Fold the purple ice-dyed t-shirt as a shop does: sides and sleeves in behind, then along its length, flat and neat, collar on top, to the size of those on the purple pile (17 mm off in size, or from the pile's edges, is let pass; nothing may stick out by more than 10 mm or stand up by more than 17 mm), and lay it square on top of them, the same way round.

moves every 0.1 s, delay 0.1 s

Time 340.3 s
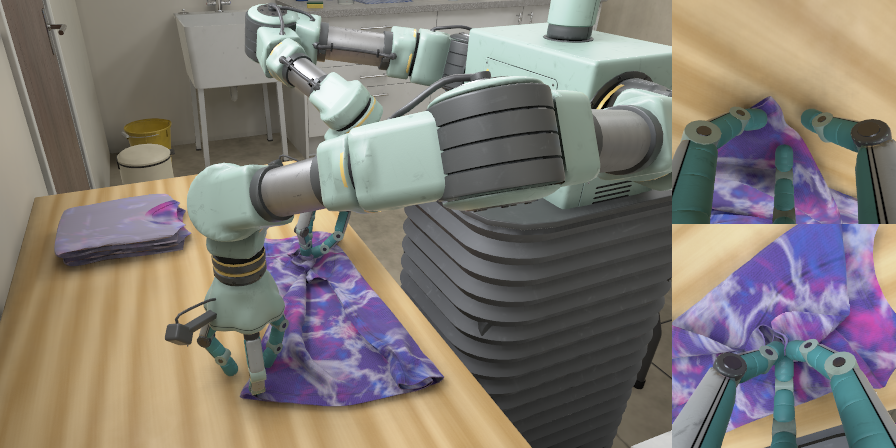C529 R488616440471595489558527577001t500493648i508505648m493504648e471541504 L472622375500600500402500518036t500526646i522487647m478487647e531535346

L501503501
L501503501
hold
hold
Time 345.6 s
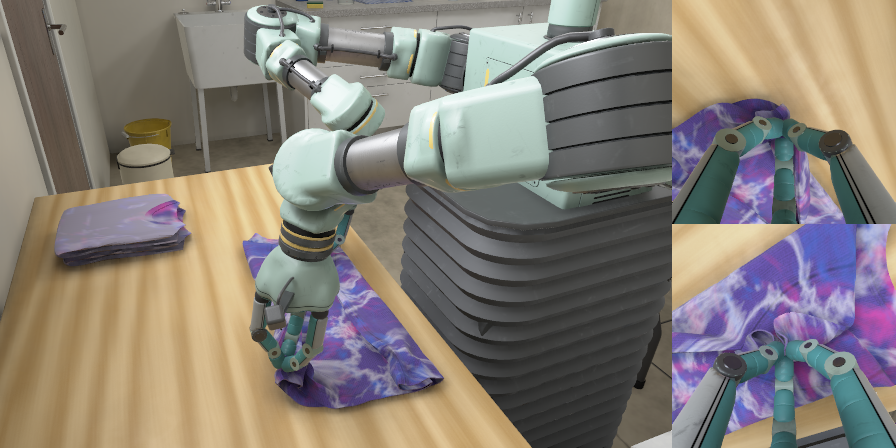C529 R489617437471595489558527577001t500493648i508505648m493504648e471541501 L484612370480598492407478470000t500505647i506496647m490494647e546526335

L513499503497497509500
L515500503497497510500
L516501504497497510500
L517503504497497510500e505501496
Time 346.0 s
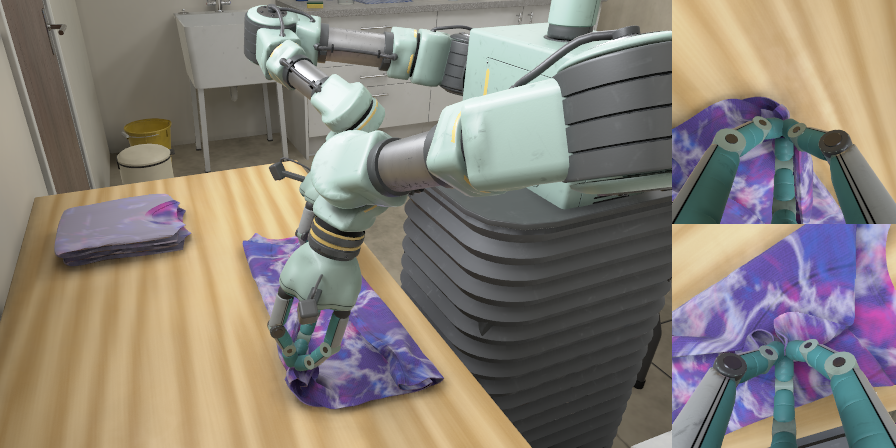C529 R489617437471595489558527577001t500493648i508505648m493504648e471541501 L488612371469594487411467468000t500504647i506496647m490494647e549525332

L517504505497498510500e503502497
L517506505497499509500e501505497
L517507506497500508500e499507497
L516508505497500508500e497509498
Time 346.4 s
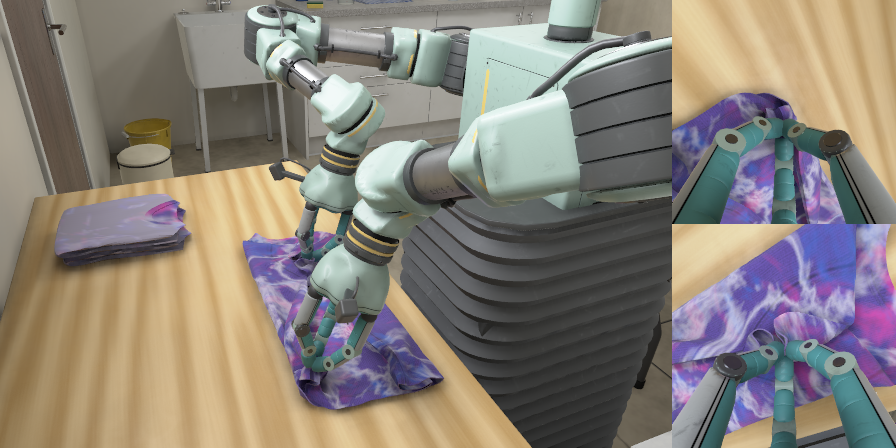C529 R489617437471595489558527577001t500493648i508505648m493504648e471541501 L494614372459590483417456467000t500504647i506496647m490494647e551526331

L515508505498500507500e496509500
L514508505498500506500
L512507505498500505500
hold
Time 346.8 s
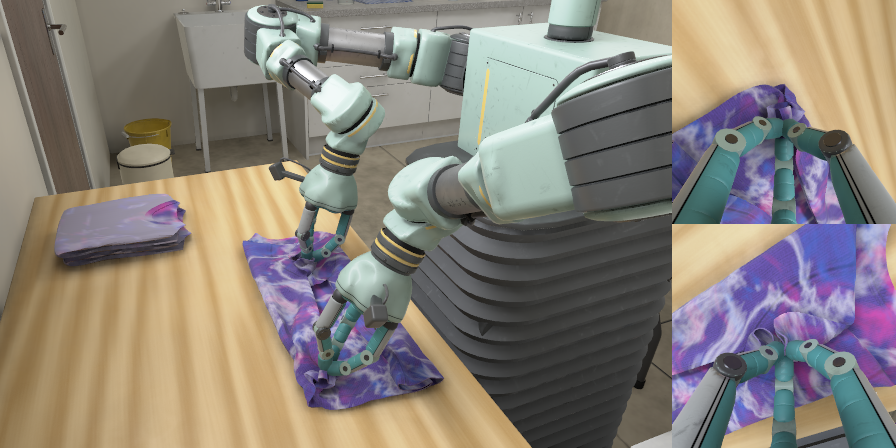C529 R489617437471595489558527577001t500493648i508505648m493504648e471541501 L499617374452585481421448469000t500504647i506496647m490494647e550528331

L504501502499500502500
hold
hold
hold
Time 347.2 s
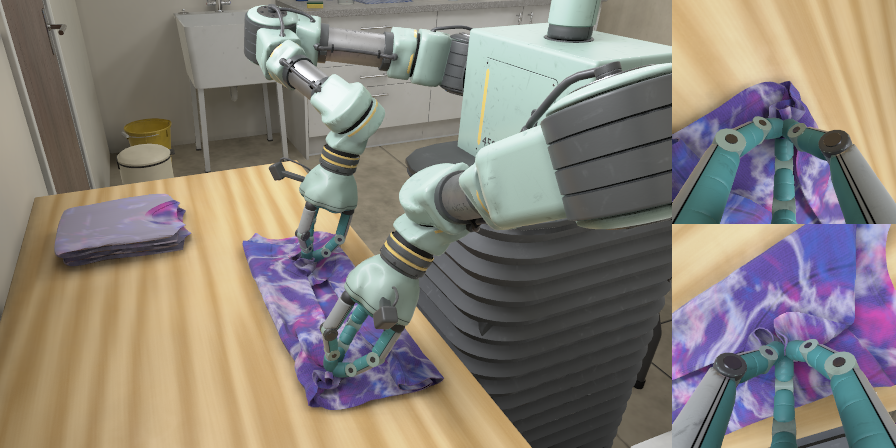C529 R489617437471595489558527577001t500493648i508505648m493504648e471541501 L500618374449584480422446469000t500504647i506496647m490494647e549530331

R501499502499500500500t500521486i475485480m525486480 L503500500t500481487i478513481m525515481
R501500504t500505494i491494491m509495491 L505501499t500498495i493504492m510506492
R501501505t500485498i509505498m490506498 L507502498t500519500i512494499m492496498
R501501505t500479499i516509499m483510499 L506502498t500523500i519489501m486491500e505509493
R501501504t500477500i518511501m480512501 L505501498t500524500i521487502m483489501e505511493
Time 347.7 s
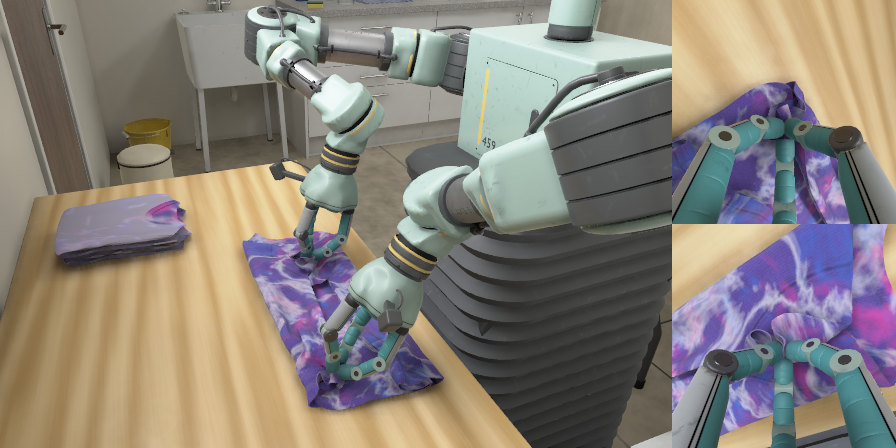C529 R489617438471595488558527577009t500487646i511506645m490506645e470542502 L501619374450584480422446469009t500513646i510495644m488494645e549531330

Rt500488501i512507502m487507502 L504501499t500511500i512492502m489493502e505512492
Rt500497501i505503501m495503501 Lt500503500i504497500
R501500501 Lm499500500
Rt500503499i495497499m505497499 Lt500497500i496503499m504503499
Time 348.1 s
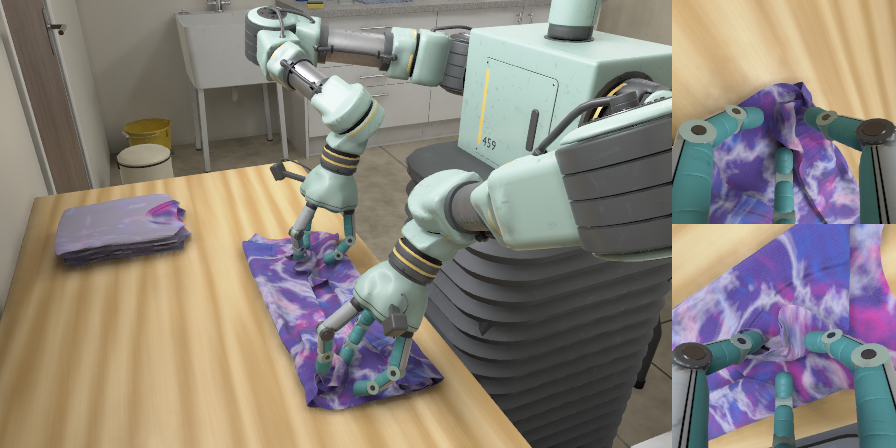C529 R489618439471595488558527577043t500470647i525515647m474515647e470542503 L502620373450584480422446469043t500529646i525485646m474485647e551534328

Rt500507498i490494497m510494497 Lt500494498i491505497m510505497
L502499501t500492497i489506496m511506496
R502498501501500499500t500504499i495497498m505497498 Lt500495499i494504498m507504498
R503498501501500498500t500495501i507504502m493504502 L503498502500500499500t500505501i507496502m493496502
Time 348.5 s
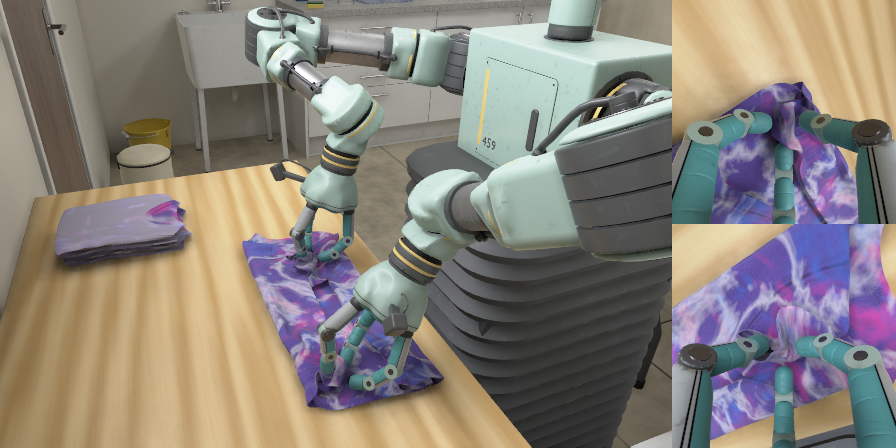C529 R489618439471595488558527577026t500477645i517510644m483510644e470542503 L502620373449584480422446469025t500523644i517490643m483490644e551534328

R504497502501500497500 L504497502501500498500t500507502
R506497503501500496500 L507496503502500497500
R509496504502500495500 L510495503502500496500t500502501i503498501
R512494505502500494500 L513492504503500493500
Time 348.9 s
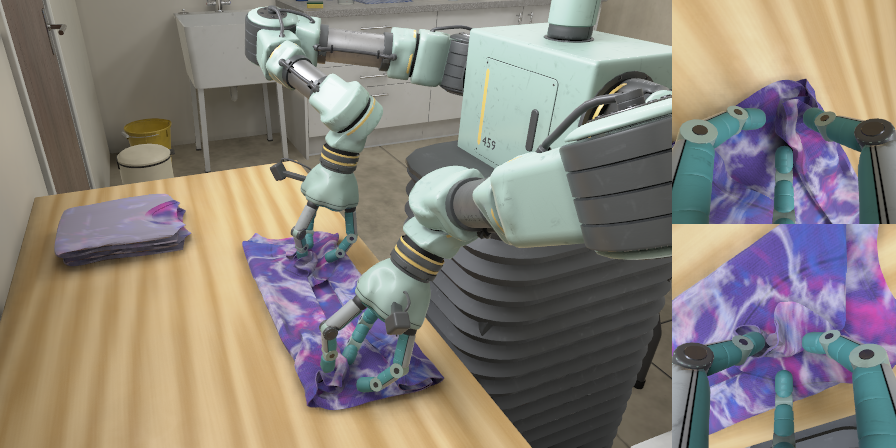C529 R490617440475596490559524577040t500471646i524514646m476514646e470542504 L504619374452585481421448468040t500529646i524486646m476486646e551534328

R514492505503500493500 L514489504503500491500
R514488505503500491500 L514485505504500488500
R512484504504500490500 L513481505505500486500
R506479501504500491500 L509476504506500483500
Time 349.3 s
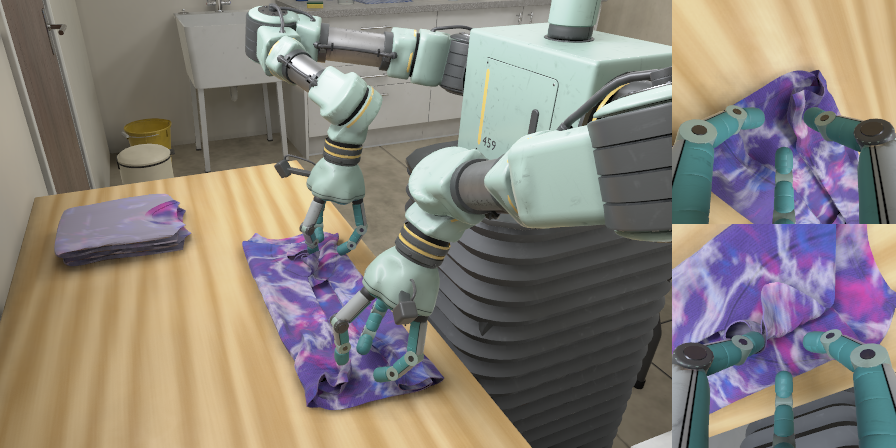C529 R495615441484598493561515578041t500471646i525514647m475514647e470542504 L509616375462591485415459467041t500529647i525486646m475486646e554530327

R501475498503500492500 L504472502507499482500e511477502
R494472493503500493500 L498470500507500481500e507477505
R487471488502500493500 L493470499508500482500e502481508
R479473483502500494500 L488472498507500484500
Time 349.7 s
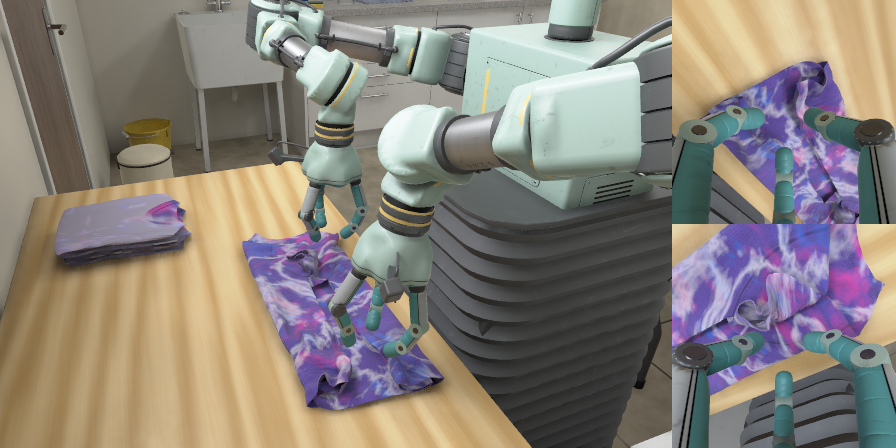C529 R495606440494600497562506578041t500471646i525514647m475514647e471537506 L510607376482598492409481464041t500529647i525486646m475486646e558522328

R474476479502500495500 L485475497506500487500
R473481479 L484480496504500490500
R475487481 L485486496503500493500
R484493488500500500500 L491492497
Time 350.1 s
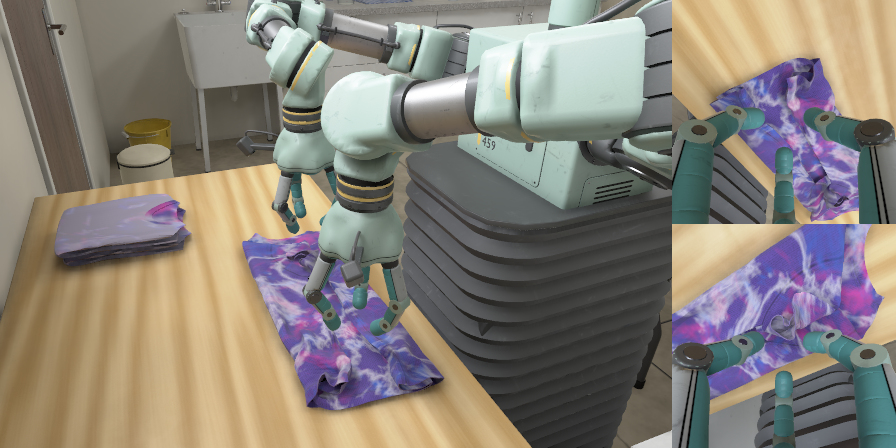C529 R486598433500600500562500578041t500471646i525514647m475514647e472533502 L505599375498600499407498463041t500529647i525486646m475486646e557518330

R493496495 L496496499
R499498500
hold
hold
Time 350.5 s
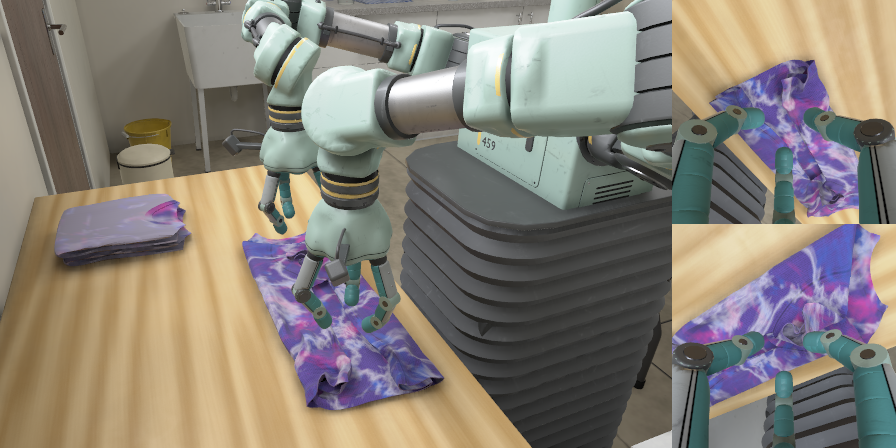C529 R483597431500600500562500579041t500471646i525514647m475514647e473531500 L503597374500600500407500463041t500529647i525486646m475486646e556517331

R501501503502506497500t500496500i504502500m496502500 L500500499500505496500t500504500i504498500m496498500
R501502506504511494500t500487500i512507500m489507500 L499502497501511492500t500513500i511494500m489493500
R501506509506516491500t500481500i517510500m483510500 L498505496501515489500t500519500i517490500m483490500
R500508509506516491500 L498507496501515489500i514492500
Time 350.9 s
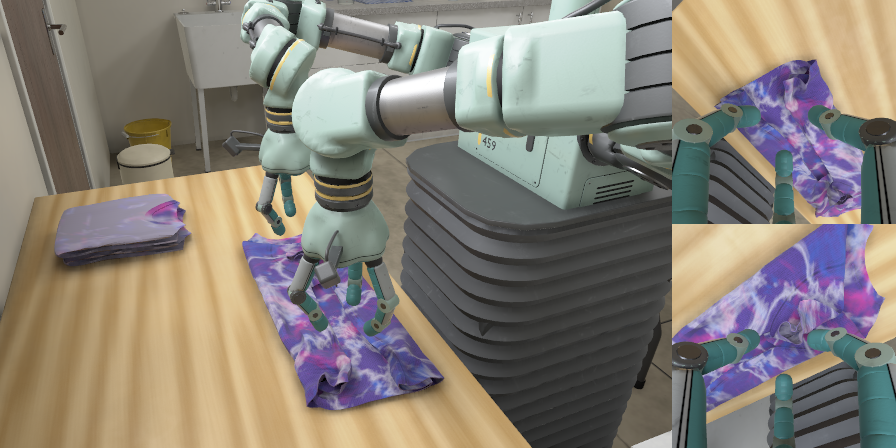C529 R483598432504600503568495573056t500463647i531518647m469518647e472532500 L503598373505600501405505470055t500537647i531482646m469482647e554518332

R501512509507516491500 L498509497501514490500
R501514509506515492500 L499511497501514490500
R501516509506514492500 L499514497501513491500
R501518508505513493500 L499515497501513491500
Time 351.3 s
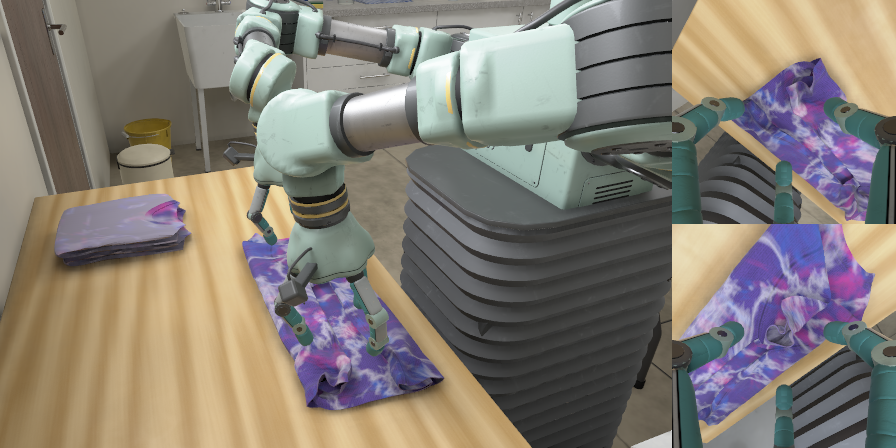C529 R484602435516598508579482558081t500452646i542524647m458524647e471536500 L503602372518598500402518488080t500548647i542476646m458476646e549519335

R501519507505512493500 L499515497501511492500
R501519507505511494500 L499515497501511493500
R501517506504510495500 L499514498500509494500
R501516506503508496500 L500514498500508495500
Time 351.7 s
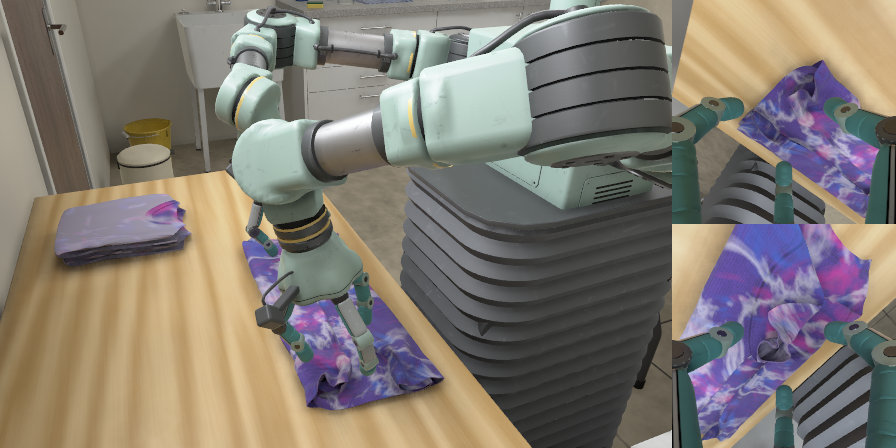C529 R484609437526596512585472545081t500452646i542524647m458524647e470542500 L502608370528596498404528502081t500548647i542476646m458476646e543523339

R501514504503507497500 L500512499500506495500
R501512504502506497500 L500510499500505496500
R501508502502504498500 L500506500500504497500
R501505502 L501504500
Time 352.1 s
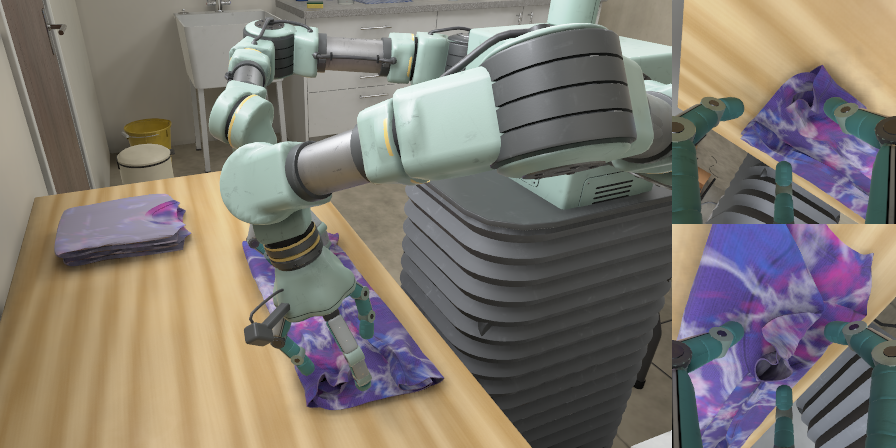C529 R484615439531594512587467536081t500452646i542524647m458524647e470547501 L502612370533594496406534509081t500548647i542476646m458476646e539526341

R501502501500501499500 L501501500
R502500501
L501499500
hold
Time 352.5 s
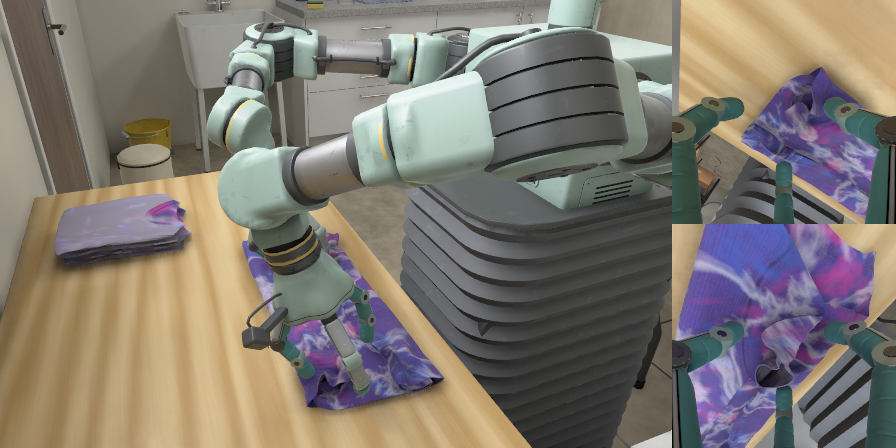C529 R484616439532594512587466535081t500452646i542524647m458524647e470548501 L502613369534594496407534510081t500548647i542476646m458476646e538527342

hold
R505499502501500501500 L504501500501500500500
R510499504 L508504500
R514500505 L511506499
R515500506 L512506499
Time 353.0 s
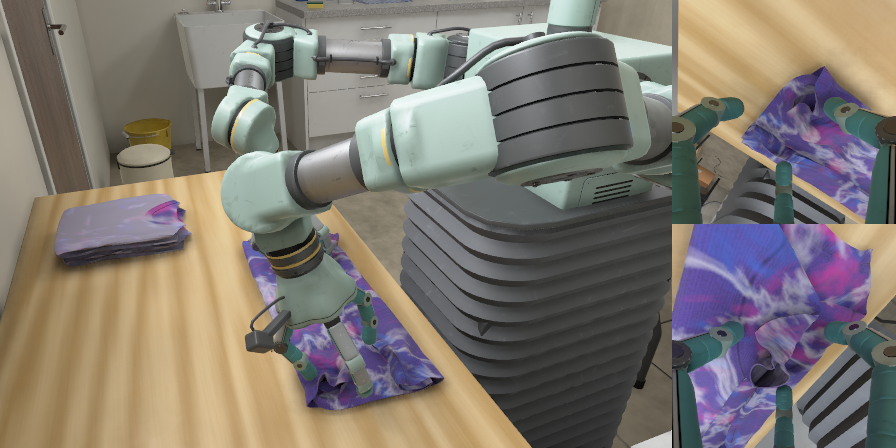C529 R486616440531594513588466534081t500452646i542524647m458524647e470548501 L503614369534594496407534511081t500548647i542476646m458476646e539527341

R515501507 L512505499
R515500507 L512504499
R515499507 L512502499
R515498507 L513501499
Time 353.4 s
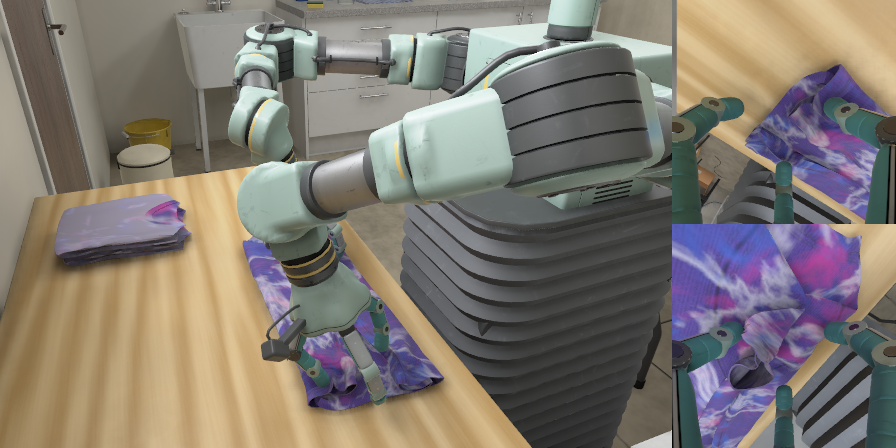C529 R491616442531594513588466534081t500451646i542524647m458524647e470549504 L507616369534594497407534511081t500548647i542476646m458476646e540528338

R515498507 L513500499
R515497507 L514501499
R515497507 L514500499
R515497508 L514500498
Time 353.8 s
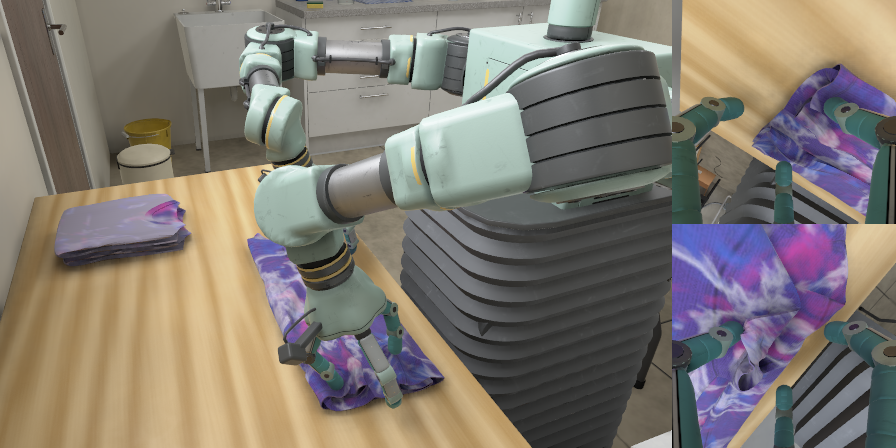C529 R496616444531594513588466534081t500451646i542524647m458524647e470550506 L511617368534594496407534511081t500548647i542476646m458476646e543528336

R515497508 L514499498e508506491
R515496508 L513500498e508509490
R515496507 L513499499
R515497507 L513499499
